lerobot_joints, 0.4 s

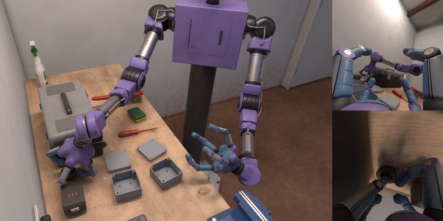R joints 54 8 44 17 -110 25, 776 -466 26, 8 -41 -91, 100 6 7, 15, tips 0 0 179, 34 0 132, 0 35 132, -34 0 132. L joints 27 0 54 -91 112 -163, 641 38 177, 7 -81 58, -49 49 73, 124, tips 0 72 179, 72 0 178, 0 -71 179, -71 0 178. Camera 1412 18 887, -79 -12 -60, -19 98 4
{"right_j1.pos": 53.8, "right_j2.pos": 8.4, "right_j3.pos": 44.1, "right_j4.pos": 17.1, "right_j5.pos": -109.7, "right_j6.pos": 25.0, "right_grip.pos": 7, "right_thumb_x.pos": 0.0, "right_thumb_y.pos": 0.3, "right_thumb_z.pos": 179.1, "right_index_x.pos": 34.1, "right_index_y.pos": 0.3, "right_index_z.pos": 132.3, "right_middle_x.pos": 0.1, "right_middle_y.pos": 34.5, "right_middle_z.pos": 132.1, "right_ring_x.pos": -34.4, "right_ring_y.pos": 0.1, "right_ring_z.pos": 131.7, "left_j1.pos": 26.6, "left_j2.pos": -0.3, "left_j3.pos": 54.1, "left_j4.pos": -90.7, "left_j5.pos": 111.7, "left_j6.pos": -163.3, "left_grip.pos": 63, "left_thumb_x.pos": 0.0, "left_thumb_y.pos": 72.0, "left_thumb_z.pos": 179.0, "left_index_x.pos": 71.5, "left_index_y.pos": 0.1, "left_index_z.pos": 178.4, "left_middle_x.pos": 0.1, "left_middle_y.pos": -71.2, "left_middle_z.pos": 178.6, "left_ring_x.pos": -71.5, "left_ring_y.pos": -0.1, "left_ring_z.pos": 178.4}

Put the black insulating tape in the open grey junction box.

{"right_j1.pos": 49.2, "right_j2.pos": 7.8, "right_j3.pos": 51.9, "right_j4.pos": 18.4, "right_j5.pos": -110.7, "right_j6.pos": 26.0, "right_grip.pos": 8, "right_thumb_x.pos": 0.0, "right_thumb_y.pos": 0.3, "right_thumb_z.pos": 179.1, "right_index_x.pos": 34.2, "right_index_y.pos": 0.1, "right_index_z.pos": 132.7, "right_middle_x.pos": 0.0, "right_middle_y.pos": 34.9, "right_middle_z.pos": 132.5, "right_ring_x.pos": -34.5, "right_ring_y.pos": 0.1, "right_ring_z.pos": 131.6, "left_j1.pos": 26.6, "left_j2.pos": -0.4, "left_j3.pos": 54.1, "left_j4.pos": -90.7, "left_j5.pos": 111.7, "left_j6.pos": -163.4, "left_grip.pos": 63, "left_thumb_x.pos": 0.0, "left_thumb_y.pos": 71.9, "left_thumb_z.pos": 179.1, "left_index_x.pos": 72.0, "left_index_y.pos": 0.1, "left_index_z.pos": 178.5, "left_middle_x.pos": 0.1, "left_middle_y.pos": -71.2, "left_middle_z.pos": 178.6, "left_ring_x.pos": -71.9, "left_ring_y.pos": -0.1, "left_ring_z.pos": 178.4}
